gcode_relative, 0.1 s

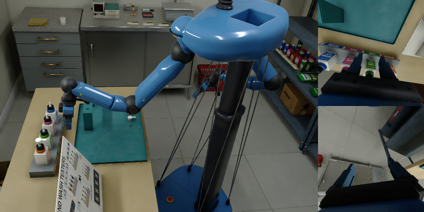R 211 -215 78, 52 0 -85, 0 100 0, 94. L 417 641 171, 5 9 -99, -79 61 2, 48. Base. Camera -662 1274 1160, 51 -63 -58, -74 -66 7

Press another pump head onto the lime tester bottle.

T2 G91 G1 X-2.5 Y-26.1 Z-4.9 A1.8 B-0.7 C2.2 S48.0
